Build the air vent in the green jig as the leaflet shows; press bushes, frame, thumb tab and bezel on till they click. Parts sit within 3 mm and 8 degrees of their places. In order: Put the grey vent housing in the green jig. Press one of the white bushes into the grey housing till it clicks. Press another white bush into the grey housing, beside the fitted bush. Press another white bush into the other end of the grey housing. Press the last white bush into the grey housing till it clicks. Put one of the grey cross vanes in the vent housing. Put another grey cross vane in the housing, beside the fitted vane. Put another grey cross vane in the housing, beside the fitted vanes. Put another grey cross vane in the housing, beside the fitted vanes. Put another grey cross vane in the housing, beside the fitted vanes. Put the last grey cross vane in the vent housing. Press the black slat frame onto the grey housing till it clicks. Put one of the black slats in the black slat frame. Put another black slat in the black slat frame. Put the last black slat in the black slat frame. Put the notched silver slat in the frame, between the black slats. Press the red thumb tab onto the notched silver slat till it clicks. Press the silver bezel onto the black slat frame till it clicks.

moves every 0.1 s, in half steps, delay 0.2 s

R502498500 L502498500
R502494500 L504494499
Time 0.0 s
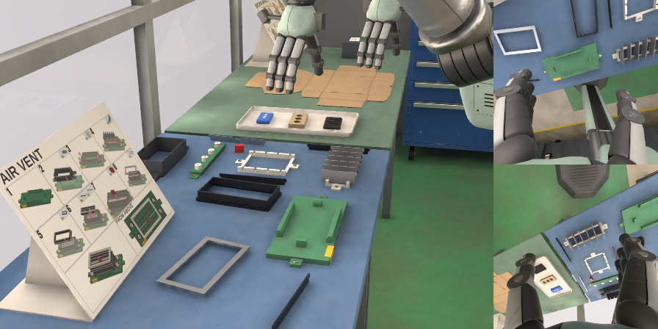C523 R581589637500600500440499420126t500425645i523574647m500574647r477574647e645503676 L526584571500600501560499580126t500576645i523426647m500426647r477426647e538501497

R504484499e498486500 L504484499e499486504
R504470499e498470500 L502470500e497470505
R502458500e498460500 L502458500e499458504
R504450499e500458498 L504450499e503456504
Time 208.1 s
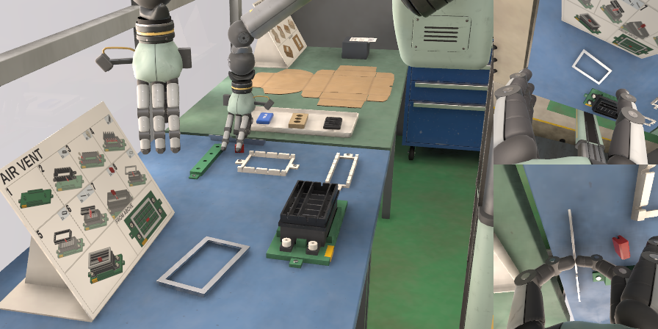C523 R495664697500600501466501406000t500490629i523603629m500506631r477599633e554546690 L464586501500600500494500600126t500576645i523426647m500426647r477426647e517486456

Rt500502498i500496504m500494496r500499500
Ri500493506r500497502
Rt500503498i500493506m500494497r500497503
R502496500i500494505r500498501
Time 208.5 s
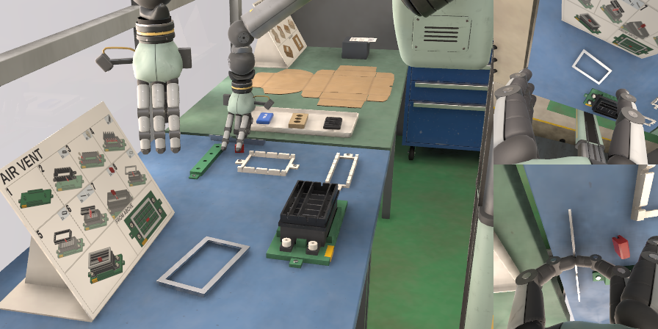C523 R495664697500600501466501406000t500491629i523601630m500506631r477597634e554546690 L464586501500600500494500600126t500576645i523426647m500426647r477426647e517486456

R504484499i500495504r500499500
R505472495500498500500r500498501
R509464476500490500500r500494504
R516460452500482500500
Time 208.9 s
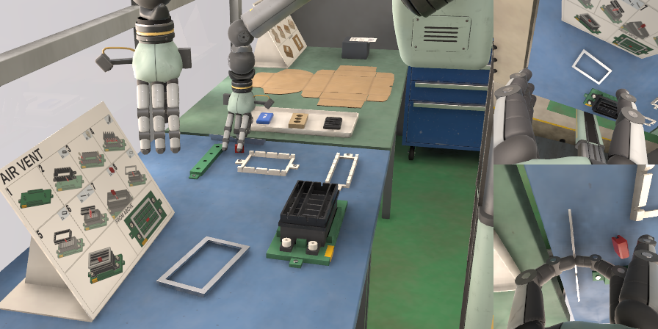C523 R495663697500600501466501406000t500490629i523594637m500505631r477592638e555545691 L464586501500600500494500600126t500576645i523426647m500426647r477426647e517486456

R524460430500476500500
R531464414500470500500
R533468405500466500500
R533474403498464498500e493480497
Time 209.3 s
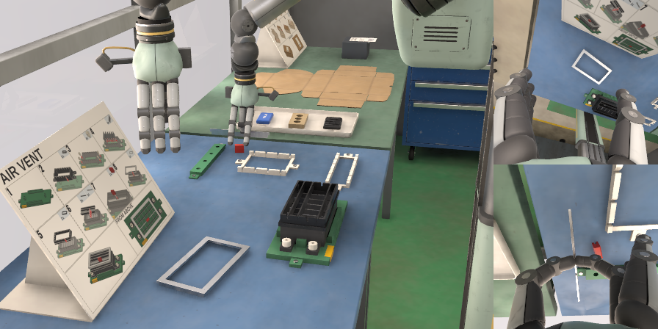C523 R498655687500600501478501402000t500490629i523592638m500505631r477586641e558539695 L464586501500600500494500600126t500576645i523426647m500426647r477426647e517486456

R533476403498464498500e486482493
R534478401500466500500e479490486
R534480401500466500500e474492483
R536482399500464500500
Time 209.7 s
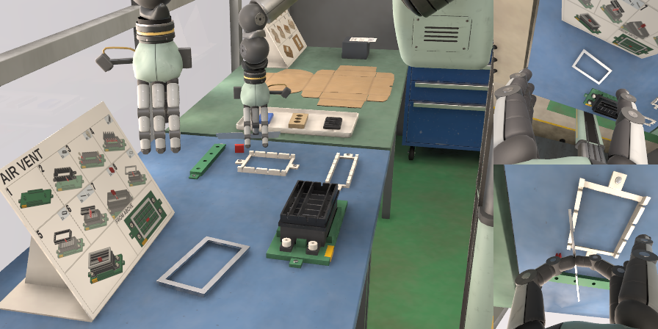C523 R504649666500600501505501400000t500490629i523592638m500505631r477586642e558535695 L464586501500600500494500600126t500576645i523426647m500426647r477426647e517486456

R535484403500464498500
R533484401498464498500
R535486403500466500500
R536486400500464500500
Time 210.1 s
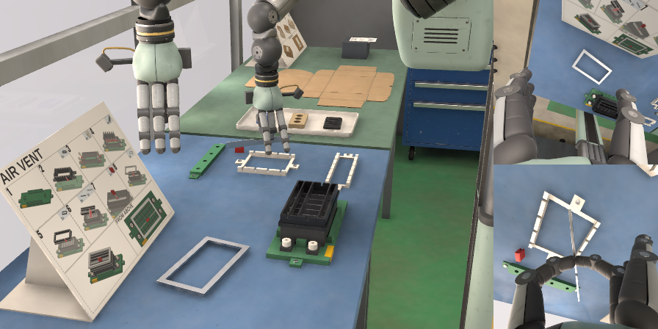C523 R511645643499600501531501405000t500490629i523592638m500505631r477586642e552534691 L464586501500600500494500600126t500576645i523426647m500426647r477426647e518486456

R533488403500464500500e448502446
R533488403498466500500e445498434
R535488403498466498500
R535490403500464498500
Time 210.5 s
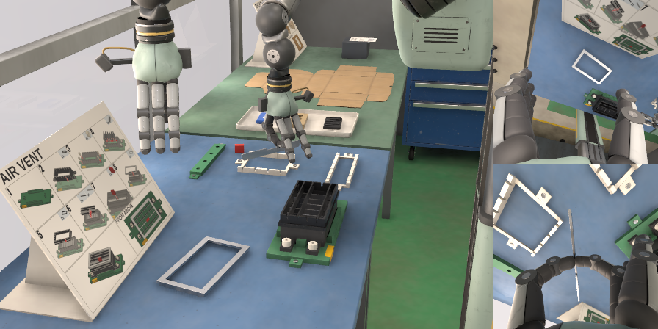C523 R517643621499600501556501417000t500490629i523592638m500505631r477586642e541534681 L464586501500600500494500600126t500576645i523426647m500426647r477426647e517486457

R535492403500464500500
R535492403500464500500
R535492403500466500500
R535494403498466500500
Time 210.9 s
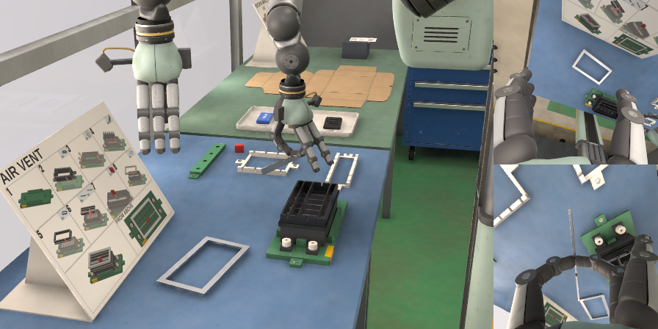C523 R524641599500600500576500435000t500490629i523592638m500505631r477586642e529535664 L464586501500600500494500600126t500576645i523426647m500426647r477426647e517486456

R534498407498466500500
R528500419500470500500
R525502432500474500500e487502419
R521508445498480500500
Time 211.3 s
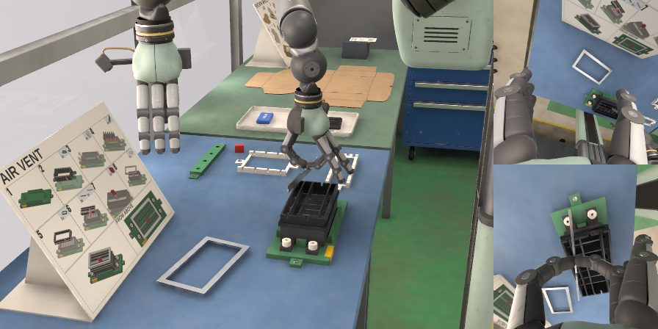C523 R531640577500600500591500458000t500490629i523592638m500505631r477586642e522538643 L464586501500600500494500600126t500576645i523426647m500426647r477426647e517486457

R512514471498490500500
R508518490500496500500
R502512502
hold
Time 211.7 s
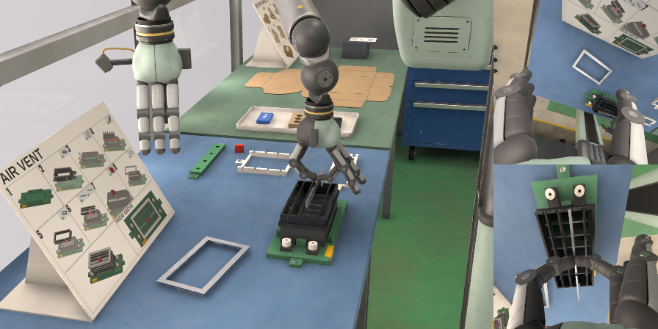C523 R535642565500600500596500472000t500490629i523592638m500505631r477586642e520540630 L464586501500600500494500600126t500576645i523426647m500426647r477426647e517486457

hold
hold
R504500501498498502500
R504502501
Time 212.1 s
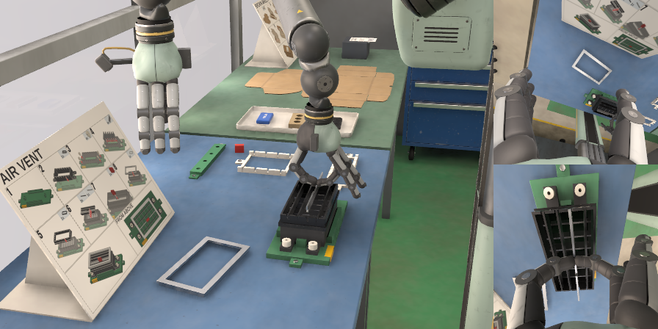C523 R535644565500600500596500472000t500490629i523592638m500505631r477586642e520541629 L464586501500600500494500600126t500576645i523426647m500426647r477426647e517486457

R504508501
R502514502
R502514502
R502510502
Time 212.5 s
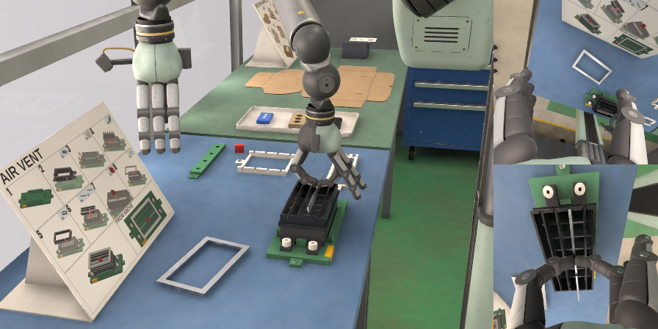C523 R535645565499600500596501473000t500490629i523592638m500505631r477586642e520541629 L464586501500600500494500600126t500576645i523426647m500426647r477426647e517486457

R502508502
R502508502
R502510502
R502512502
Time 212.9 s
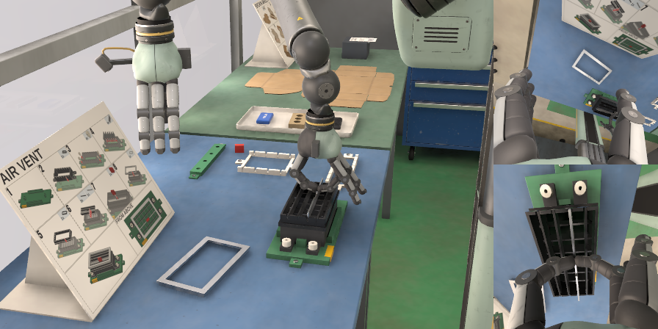C523 R535647565499600500596501473000t500490629i523592638m500505631r477586642e520543629 L464586501500600500494500600126t500576645i523426647m500426647r477426647e517486457

hold
hold
hold
hold
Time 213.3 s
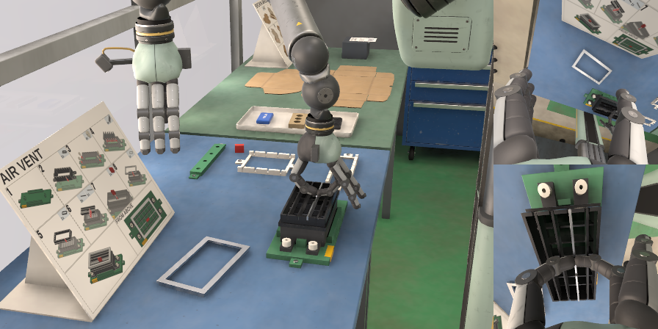C523 R535650565499600500596501473000t500490629i523592638m500505631r477586642e520545629 L464586501500600500494500600126t500576645i523426647m500426647r477426647e517486457

hold
R504500501
hold
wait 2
R504498501t500502499m500497499
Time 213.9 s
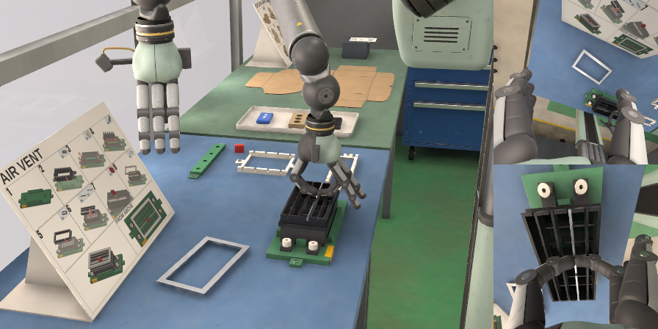C523 R535650565499600500596501473000t500490629i523592638m500505631r477586642e520545629 L464586501500600500494500600126t500576645i523426647m500426647r477426647e517486457

R504496501t500501500m500499500
Rt500499500m500501500
R502498502
R502498502t500497499i500504497m500505499r500506496
R502496502t500494500i500506495m500508500r500511493
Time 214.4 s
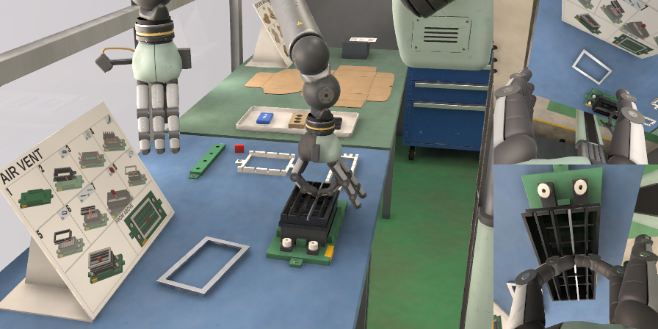C523 R535649565499600500596501473000t500490630i523592638m500505631r477586642e520545629 L464586501500600500494500600126t500576645i523426647m500426647r477426647e517486457

R501486504t500491500i500505496m500510500r500511492
R499476506500498500500t500489500i500504497m500511500r500510492
R493468518500492500500t500493500i500504496r500507494
R487466533500484500500r500505496
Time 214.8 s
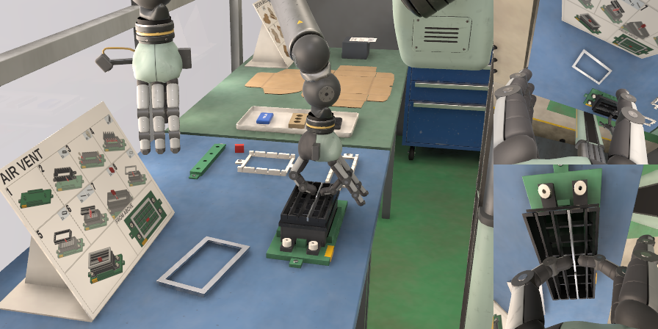C523 R535648565499600500596501473010t500485629i523595636m500512631r477595636e520544629 L464586501500600500494500600126t500576645i523426647m500426647r477426647e517486457

R475472556500472500500t500499500i500504497
R465478577500460500500i500504497r500501499
R459486588500456500500
R459494588500456500500i500504497e518460578
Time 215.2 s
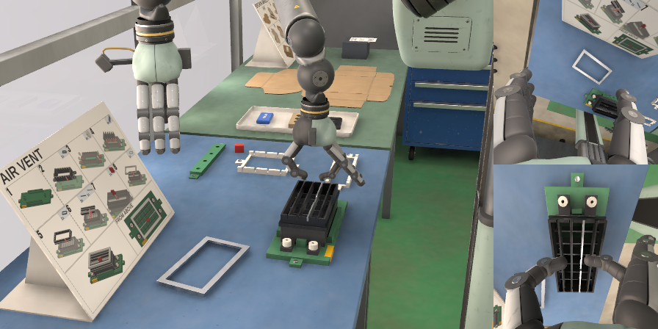C523 R531642572499600500599501485024t500478629i523596635m500520631r477602630e520537637 L464586501500600500494500600126t500576645i523426647m500426647r477426647e517486457

R457498589500454500500i500504496r500501499
R459500588500452500500
R459504588500454500500i500504496
R457506589500454500500i500504496
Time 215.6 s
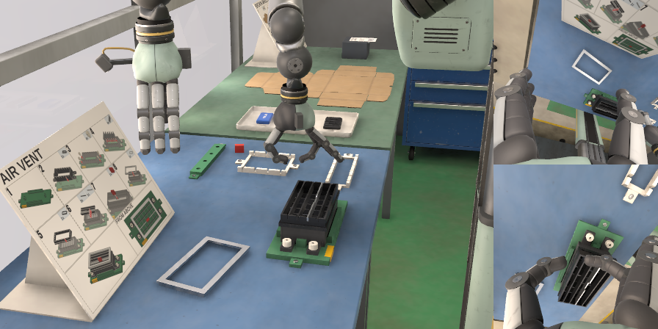C523 R522640592500600500598500520024t500478629i523599632m500520631r477602629e525529654 L464586501500600500494500600126t500576645i523426647m500426647r477426647e517486457

R457508589500454500500i500504496
R457508589500454502500e531492551
R457510589500452502500e533508552
R457512587500454500500e533522548
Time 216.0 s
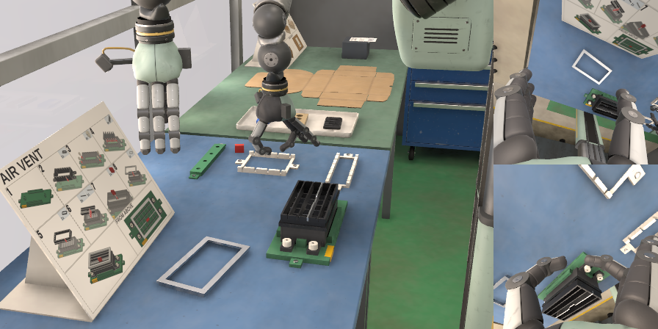C523 R512641611500600500585500552024t500478629i523599632m500520631r477602629e531525668 L464586501500600500494500600126t500576645i523426647m500426647r477426647e518486456

R459514586500454500500e529518539
R459516588500454502500e527522533
R457514587500454502500i500504496e521514524
R459516586500454502500
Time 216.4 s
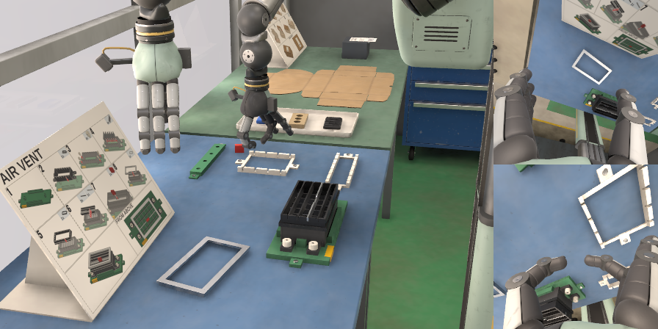C523 R503644631501600500562500579024t500478629i523599633m500520631r477602629e539527678 L464586501500600500494500600126t500576645i523426647m500426647r477426647e517486456

R460518584500456502500
R459516580500458502500i500504496e503518505
R469518566500464502500
R475518556500470500500
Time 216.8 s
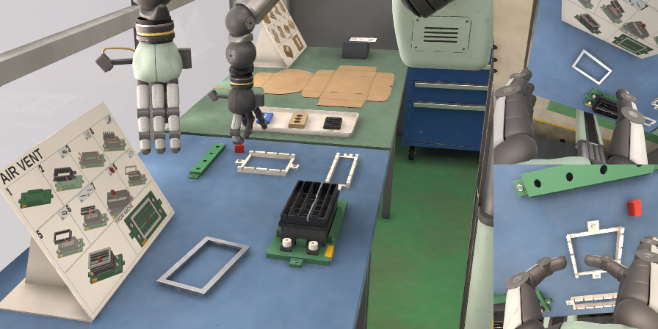C523 R493648650500600500531500595024t500478629i523598633m500520631r477602629e542529682 L464586501500600500494500600126t500576645i523426647m500426647r477426647e517486456

R480516541500478500500i500504496
R489514527500486502500
R497508513
hold
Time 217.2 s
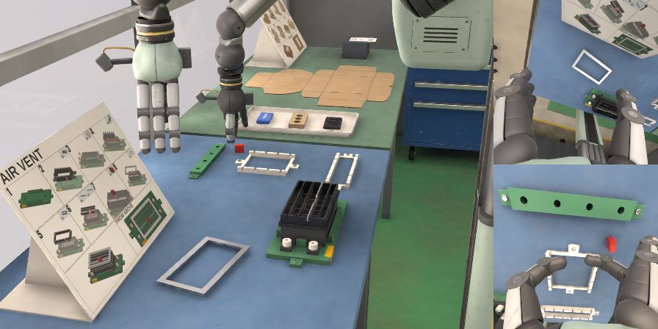C523 R488652662500600500511500599024t500478629i523598633m500520631r477602629e542532682 L464586501500600500494500600126t500576645i523426647m500426647r477426647e518486456

Ri500504496
hold
hold
hold
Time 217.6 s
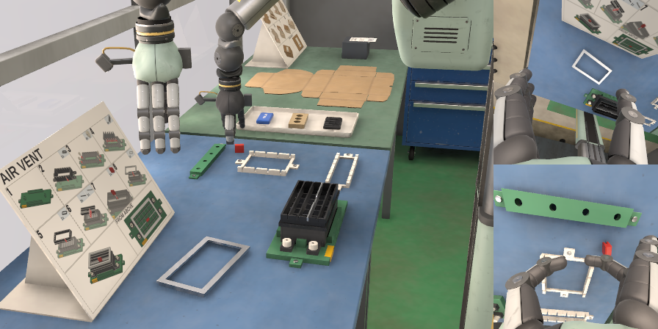C523 R486653665500600500506500600024t500478629i523598633m500520631r477602629e542532682 L464586501500600500494500600126t500576645i523426647m500426647r477426647e518486456

R502500500500498500500i500504496 B500495500
B499483500
R503500504500500500500 B499469500
B499462500
Ri500504496 B499464500
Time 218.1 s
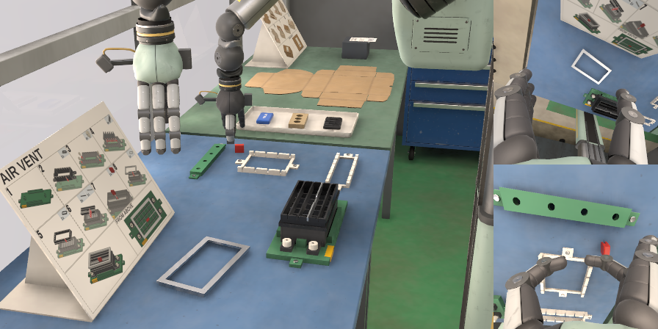C523 R487653666500600501505499600024t500478629i523598634m500520631r477602629e543532685 L464586502500600501494499600126t500576645i523426647m500426647r477426647e519486459

B499478500
hold
hold
hold
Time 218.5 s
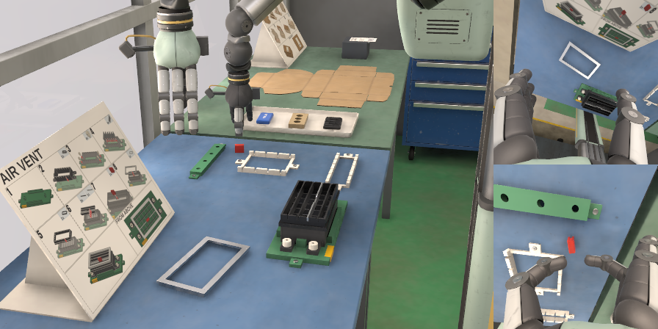C523 R493654683499600499506501600024t500478629i523597634m500520631r477602629e547532698 L470585520500600499495501600126t500576645i523426647m500426647r477426647e523486473

R501496496i500504497
hold
hold
Ri500504496
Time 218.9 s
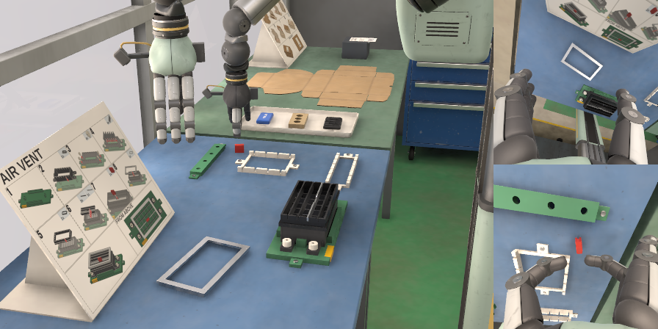C523 R491653678500600501505499600024t500478629i523597634m500520631r477602629e547532697 L468587514500600501494499600126t500576645i523426647m500426647r477426647e523486472

hold
Ri500504497
Ri500502498
R502504498i500503497
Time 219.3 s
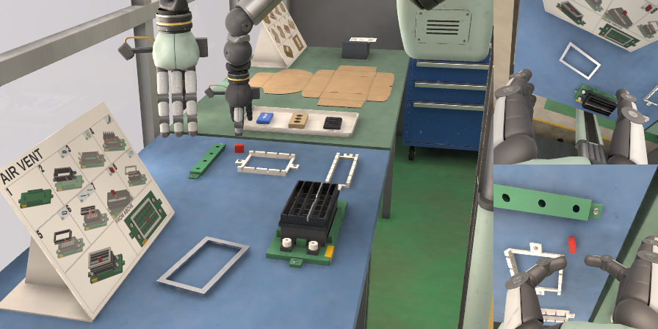C523 R492654682500600500506500600024t500478629i523599632m500520631r477602629e547532698 L469585518500600500494500600126t500576645i523426647m500426647r477426647e523486473

R502518500
R502530498500498500500
R500536498
R500536498
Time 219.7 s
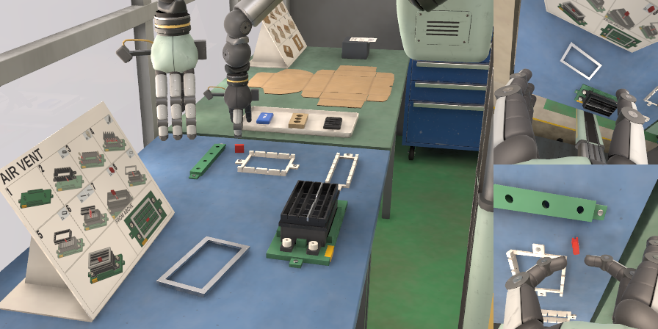C523 R491655680500600501506499600024t500478629i523602629m500520631r477602629e547534697 L469586516500600500494500600126t500576645i523426647m500426647r477426647e523486472

R502526498
R504516499
hold
hold
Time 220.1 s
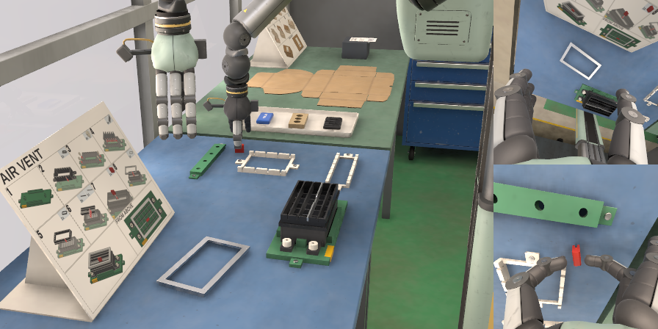C523 R491663680500600501505499600024t500478629i523603629m500520631r477602629e545539694 L469586517500600500494500600126t500576645i523426647m500426647r477426647e523486472

R502498502
hold
R503498504
R504498507502496502500
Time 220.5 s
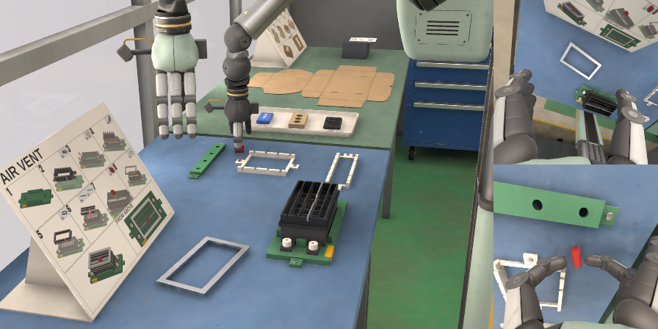C523 R491663680500600501505499600024t500478629i523603629m500520631r477602629e545540694 L469586517500600500494500600126t500576645i523426647m500426647r477426647e523486472

R504500507
hold
hold
hold
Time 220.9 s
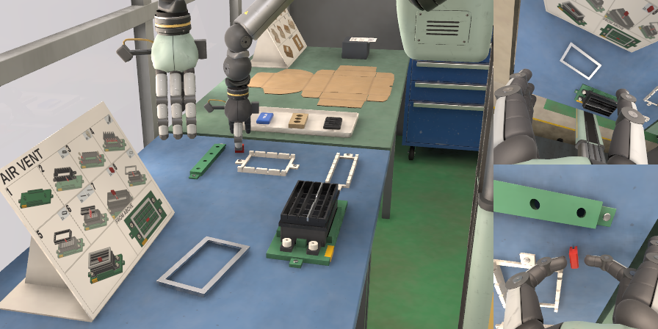C523 R491664681499600502503498600024t500478629i523603629m500520631r477602629e545539694 L469586517500600500494500600126t500576645i523426647m500426647r477426647e523486472

Rt500504500m500496500
Rt500505500m500495500
Rt500505500m500495500
Rt500504500m500495500
Rt500503500m500495500
Rt500503500m500495500
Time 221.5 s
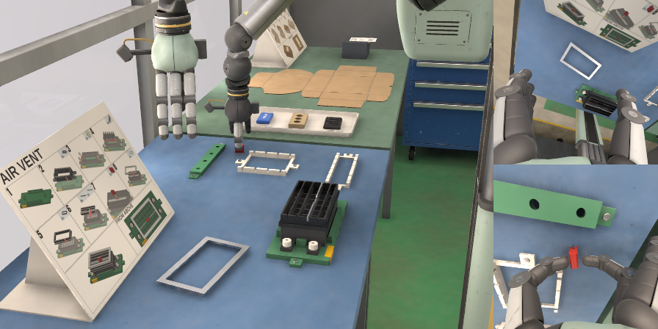C523 R491664681499600502503498600016t500482629i523603629m500516631r477602629e545539694 L469586517500600500494500600126t500576645i523426647m500426647r477426647e523486472

Rt500504500m500495500
Rt500499499m500499499
Rt500506495i500497503m500488492r500497502
Rt500514490i500494505m500478483r500494505
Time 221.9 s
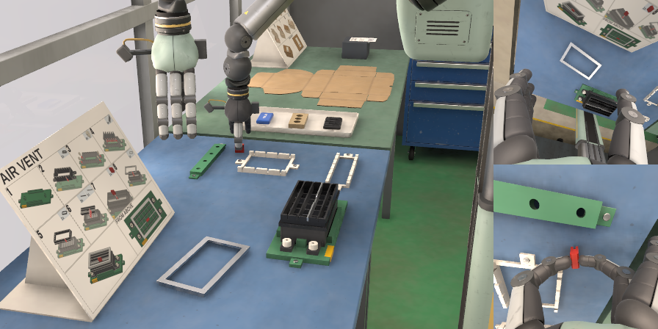C523 R491664681499600502503498600009t500485630i523603629m500511631r477602629e545539694 L469586517500600500494500600126t500576645i523426647m500426647r477426647e523486472

Rt500519486i500494505m500472477r500494505
Ri500494505r500494505
Rt500519487i500494505m500471477r500494505
Ri500493505r500493505
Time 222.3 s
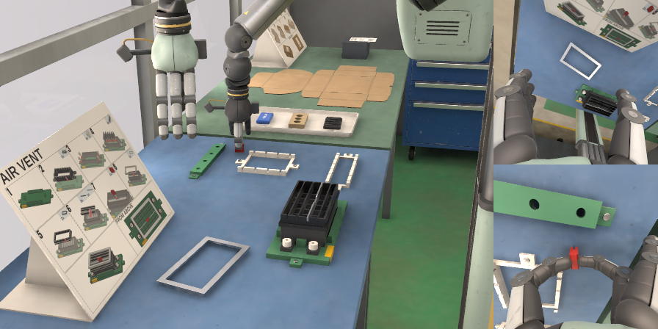C523 R491664681499600502503498600006t500486628i523598633m500510630r477598633e545539694 L469586517500600500494500600126t500576645i523426647m500426647r477426647e523486472

R504490501i500493505m500471476r500493504
R504476499500502500500r500493504
R509462494500510500500i500495503r500493504
R519454484500524500500i500497502r500493504
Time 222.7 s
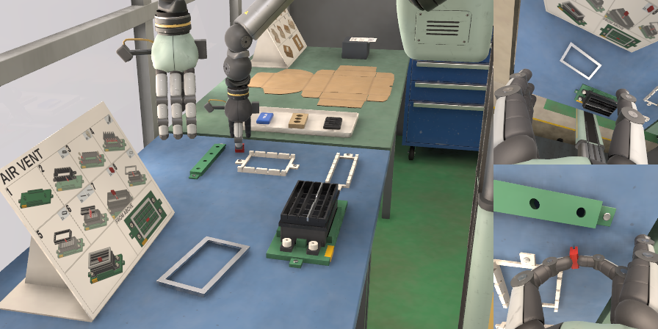C523 R491663681499600502503498600006t500486629i523590639m500510631r477590639e545539695 L469586517500600500494500600126t500576645i523426647m500426647r477426647e523486472

R533452473498538500500m500471475r500493504
R541452463498550500500i500498501
R548458457500558500500i500499500r500496501
R550462455500562500500
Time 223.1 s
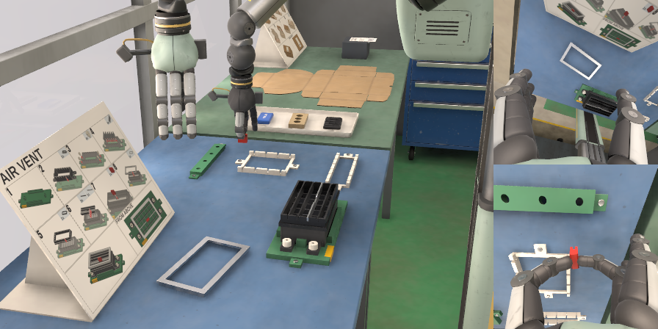C523 R495654677499600501520499598006t500486629i523587641m500510631r477582643e549534699 L469586517500600500494500600126t500576645i523426647m500426647r477426647e523486472

R548468455500562498500i500498501r500499500
R548472455500562498500i500496502
R550474455500562500500
R550474455500562500500e508502507
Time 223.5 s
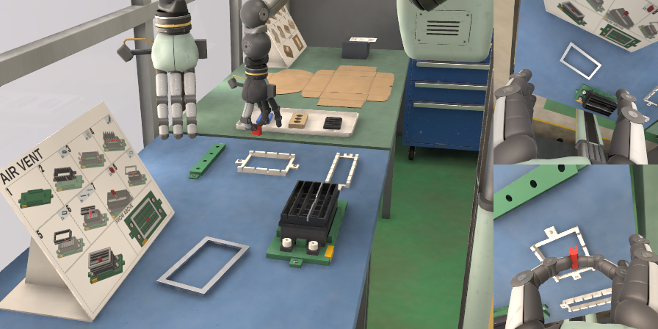C523 R505646667500600501561499579006t500486629i523585642m500510631r477578645e554532704 L469586517500600500494500600126t500576645i523426647m500426647r477426647e523486472

R550476457498564500500i500497501e502498502
R552478454498564500500e500504498
R550480455500562500500e498506498
R550482455500562500500i500498501
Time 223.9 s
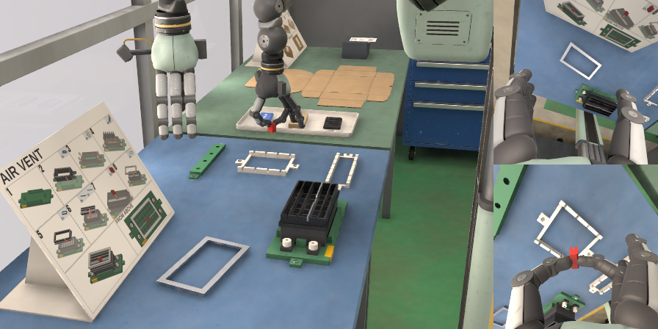C523 R516641657499600501591500542006t500486629i523581644m500510631r477578645e556532706 L469586517500600500494500600126t500576645i523426647m500426647r477426647e523486472

R548486457500560498500
R543488462500554498500
R533494471500542500500
R526500478500530500500
